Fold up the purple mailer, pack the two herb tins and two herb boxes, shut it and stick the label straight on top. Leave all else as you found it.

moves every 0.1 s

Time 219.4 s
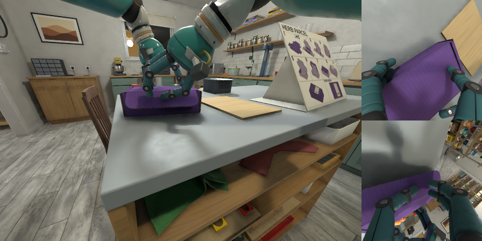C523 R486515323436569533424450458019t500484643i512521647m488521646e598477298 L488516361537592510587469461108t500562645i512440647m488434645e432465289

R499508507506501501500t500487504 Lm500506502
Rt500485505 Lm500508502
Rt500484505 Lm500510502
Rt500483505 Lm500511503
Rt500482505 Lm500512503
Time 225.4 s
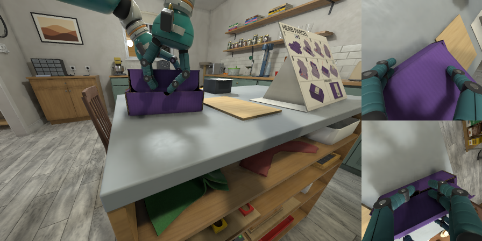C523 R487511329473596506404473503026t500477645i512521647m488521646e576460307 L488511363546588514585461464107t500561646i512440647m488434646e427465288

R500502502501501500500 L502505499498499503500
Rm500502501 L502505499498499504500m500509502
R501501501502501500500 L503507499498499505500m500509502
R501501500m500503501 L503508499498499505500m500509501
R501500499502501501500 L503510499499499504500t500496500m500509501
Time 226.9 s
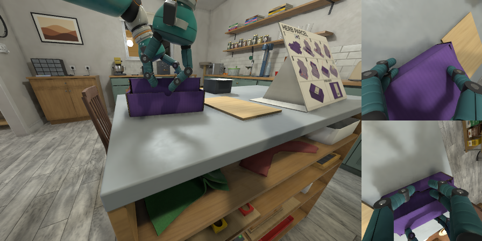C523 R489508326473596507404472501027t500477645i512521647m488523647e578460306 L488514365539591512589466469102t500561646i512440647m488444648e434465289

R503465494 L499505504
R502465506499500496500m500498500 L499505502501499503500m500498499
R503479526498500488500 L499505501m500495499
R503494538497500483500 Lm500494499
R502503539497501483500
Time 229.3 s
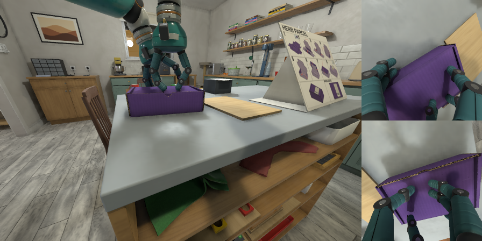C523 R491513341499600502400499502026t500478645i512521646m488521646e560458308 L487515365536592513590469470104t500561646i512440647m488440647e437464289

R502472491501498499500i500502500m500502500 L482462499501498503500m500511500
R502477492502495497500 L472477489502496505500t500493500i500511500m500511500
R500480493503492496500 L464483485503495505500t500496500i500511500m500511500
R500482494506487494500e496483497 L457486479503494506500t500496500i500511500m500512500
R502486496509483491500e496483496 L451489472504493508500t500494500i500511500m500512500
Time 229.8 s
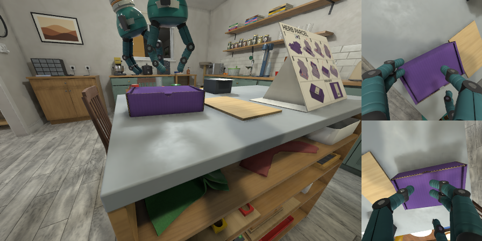C523 R493499337505600508401506489030t500476645i512523646m488523646e560449307 L470498361527594520595478476072t500547646i512458647m488459647e418453284

R502490496510481490500e495487497 L447489468505493509500t500492500i500512500m500512500
R500493497510479490500e496489497 L446490467504493509500t500492500i500512500m500512500
R500495499510479489500 L446491468503493509500t500489500i500513500m500512500
R499494501510479489500 L446489469504493509500t500488500i500511500m500506500e461484463
R497495503510478489500 L445490468504492509500t500488500i500506500m500506500
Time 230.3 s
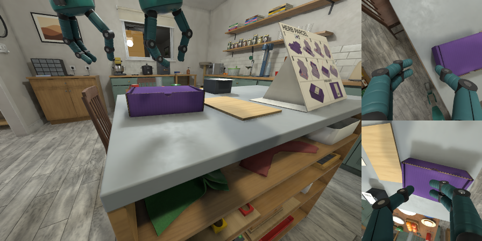C523 R493495337516593532415530456031t500476645i512523646m488523646e558443305 L439492344507595532599496489042t500534646i512475647m488475647e390445265

R494495506511477489500 L445489468504492509500t500488500i500504500m500504500
R491495510511476489500 L445490468504492510500t500493498i500507498m500508498
R489497514511476489500 L448491470504493509500t500497500i500501500m500502500
R487497517512476488500 L467494481502496506500t500498500
R486497519512477488500 L489498493
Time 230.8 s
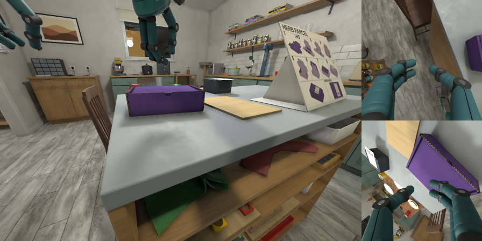C523 R488492344515580558452557434031t500476645i512523646m488523646e554441305 L412487328488591539599512503027t500524645i512480647m488480646e375442245

R486498520512476489500e497495498 Li500499500
R487497521512476489500
R487496520512476488500
R486497519511476488500
R486496520511476489500
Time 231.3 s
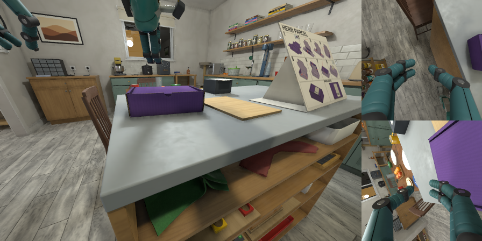C523 R481490354501564577494576436031t500476645i512523646m488523646e554440304 L411488328488591539599512503026t500522645i512479647m488480647e375442245

R486497521512475489500
R487498521512475489500
R488497519511477489500
R492498512507485493500
R497499505503494498500
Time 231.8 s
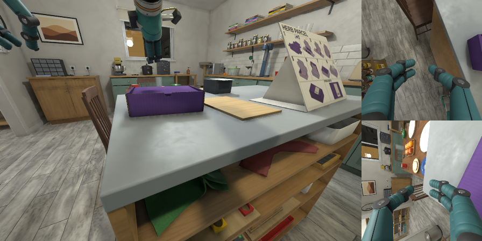C523 R472488365476549584536585460031t500476645i512523646m488523646e558441304 L412488328488591539599512503026t500522645i512479647m488480647e375442245

hold
hold
hold
B501496492
B504489477
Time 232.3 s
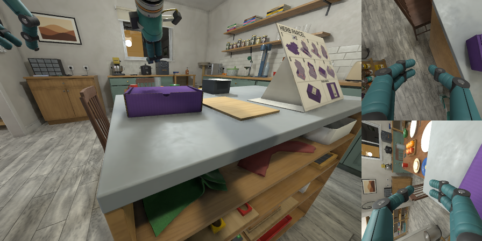C523 R472488366475549584536585462031t500476645i512523646m488523646e558441305 L411488328488591539599512503026t500522645i512479647m488480647e375442244

B507481461
R504501502 B510474449
B511470441
L501500501500499500500 B511469439
B510472443
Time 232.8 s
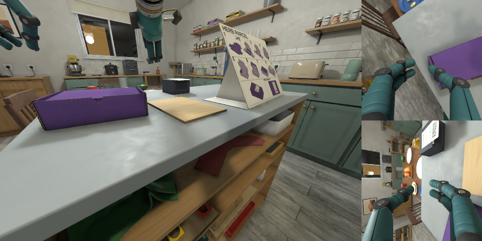C523 R473488366475549584536585461031t500476645i512523646m488523646e555441304 L412488328488591538599512503026t500522645i512479647m488479647e372442241

B508476452
B506483465
B503491481
hold
hold
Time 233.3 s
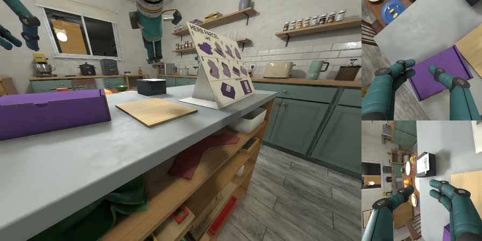C523 R473488365475549584536585461031t500476645i512523646m488523646e559441304 L412488328487591539599512503026t500522645i512479647m488479647e375442245

hold
hold
hold
hold
hold
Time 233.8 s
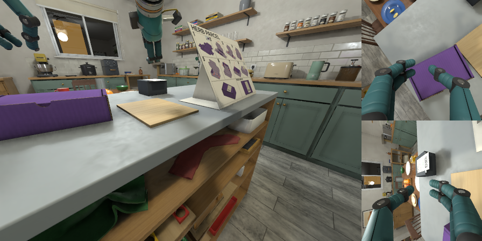C523 R473488365475549584536585461031t500476645i512523646m488523646e559441304 L412488328488591539599512503026t500522645i512479647m488479647e375442245

R507504517 L500506500
R515508536 L500511501500501500500
R519511543 L501514501
R518509541500501500500 L500513500
R517508540 L500513500500501500500
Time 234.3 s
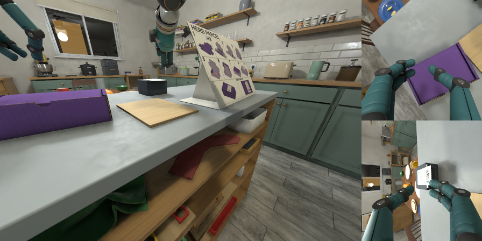C523 R480492385476549584536585461031t500476645i512523646m488523646e561446306 L412494328488591539599512502026t500522645i512479647m488479647e374444245

R516508537 L500512500
R511506524
L501502501
L500500500
hold
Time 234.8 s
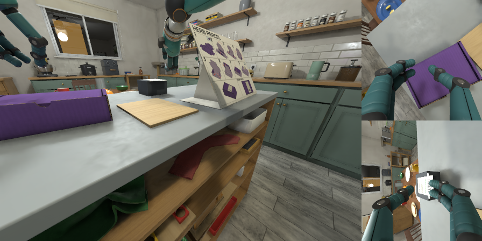C523 R484494393476549584536585461031t500476645i512523646m488523646e561450307 L412496329488591539599512502026t500522645i512479647m488479647e374445245

hold
hold
R496515504t500502500i500498500m500498500
R492529507t500506498i500496499m500496499
R490535508t500502500i500498500m500498500
R490532509t500499500i500500501m500500501
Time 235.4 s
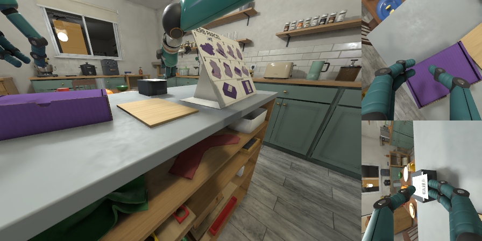C523 R481504395476549584536585461024t500479644i512521646m488521646e557456308 L412496329488591539599512501026t500522645i512479647m488479647e374445245

R488526510i500501500m500501500
R486517513i500501500m500501500
R484509516
R485503516
R491500510
